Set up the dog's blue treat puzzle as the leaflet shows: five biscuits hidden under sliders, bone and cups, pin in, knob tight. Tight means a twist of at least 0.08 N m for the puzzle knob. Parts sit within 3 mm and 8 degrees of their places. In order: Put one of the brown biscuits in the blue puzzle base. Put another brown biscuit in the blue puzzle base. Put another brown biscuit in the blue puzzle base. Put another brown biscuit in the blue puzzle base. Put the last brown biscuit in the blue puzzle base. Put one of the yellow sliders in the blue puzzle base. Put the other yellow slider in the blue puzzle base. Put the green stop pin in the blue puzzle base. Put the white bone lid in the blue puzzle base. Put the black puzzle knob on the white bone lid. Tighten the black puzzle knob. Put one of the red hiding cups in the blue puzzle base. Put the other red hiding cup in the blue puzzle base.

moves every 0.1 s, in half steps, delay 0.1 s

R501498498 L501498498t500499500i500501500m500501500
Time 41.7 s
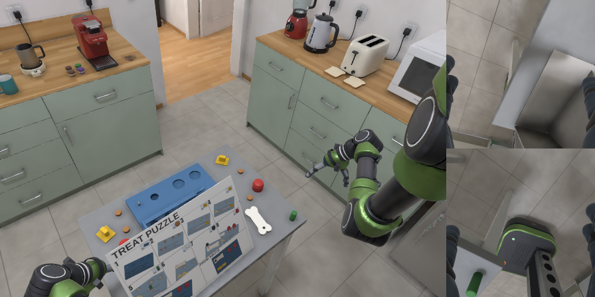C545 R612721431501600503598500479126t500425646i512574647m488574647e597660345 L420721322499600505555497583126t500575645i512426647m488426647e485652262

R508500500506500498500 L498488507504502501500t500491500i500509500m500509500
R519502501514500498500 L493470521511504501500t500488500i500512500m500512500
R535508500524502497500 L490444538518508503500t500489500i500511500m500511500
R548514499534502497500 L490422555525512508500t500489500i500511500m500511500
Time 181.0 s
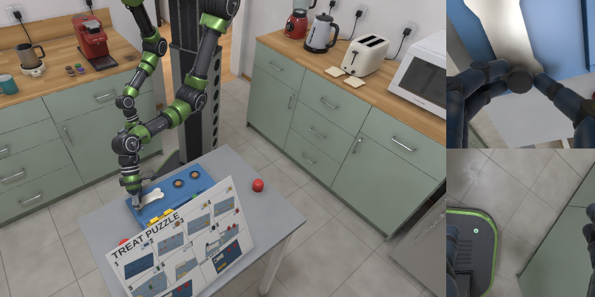C545 R381777529467592480407471520126t500425646i512574647m488574647e416676610 L428728404499600501534501406025t500522645i512480646m488480646e473673492

L501496502499364498500i500499500m500499500
L503496503499364498500t500501500i500498500m500498500
L503498503501364498500
L503496503501370498500t500497501i500504500m500503500
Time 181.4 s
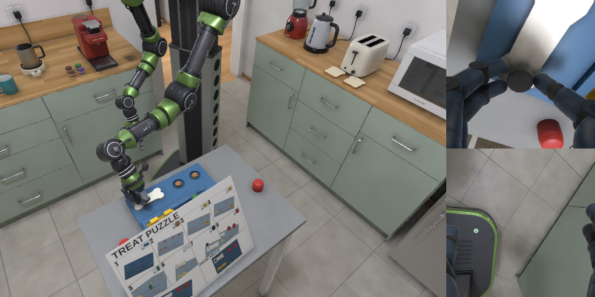C545 R381777529467592480407471520126t500425646i512574647m488574647e416676611 L427728404499600499594501467027t500522645i512478646m488478646e462661480

L505496503501402498500
L505496503501440498500m500504500
Lt500501500i500504500m500504500
Lt500494498i500504499m500503499
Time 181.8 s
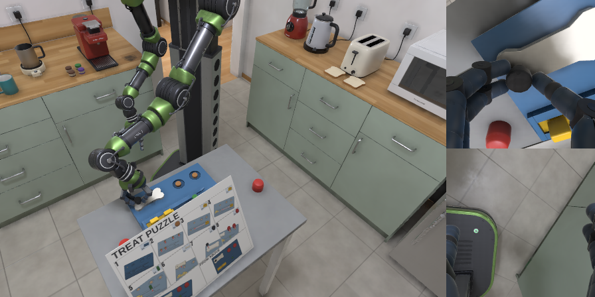C545 R381777529467592480407471520126t500425646i512574647m488574647e416676611 L428728404500600500599500510021t500520646i512481647m488481646e459654473

Lt500489496i500508497m500506498
Lt500491497i500506498m500505498
Lt500491497i500507497m500507498
Lt500490496i500509497m500508497
L501498502501522502500t500489496m500509497
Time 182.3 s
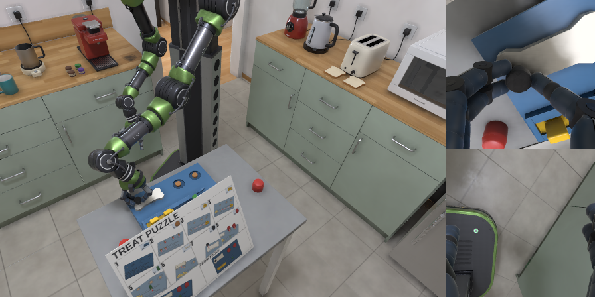C545 R381777529467592480407471520126t500425646i512574647m488574647e416676611 L428728404500600500599500512018t500518645i512482646m488482646e459653472

L500498500501564502500t500488496i500511497m500510497
L500498500498604501500
L500498500498626501500t500487495i500511496
L500498500498634499500t500485494i500512495m500511496
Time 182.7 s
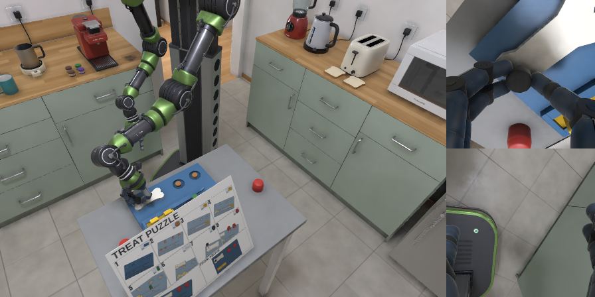C545 R381777529467592480407471520126t500425646i512574647m488574647e416676611 L428728404499600500597501474018t500518645i512483646m488483646e461658476

L500498500498634499500t500483493i500513495m500512496
L501498502498636499500i500514494m500513495
L501498502498634501500t500482492
L501498502498636501500
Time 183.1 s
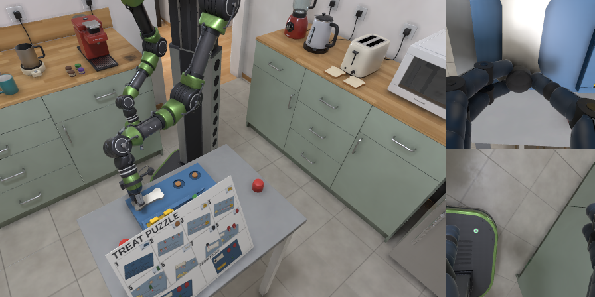C545 R381777529467592480407471520126t500425646i512574647m488574647e416676610 L428728404500600501550501413017t500518645i512484646m488484646e469669488

L501496502498634501500
L501496502496614501500t500491497i500507498m500506498
L501496502496578501500t500501500i500501500m500501500
L502498501499518502500t500502500i500499500m500499500
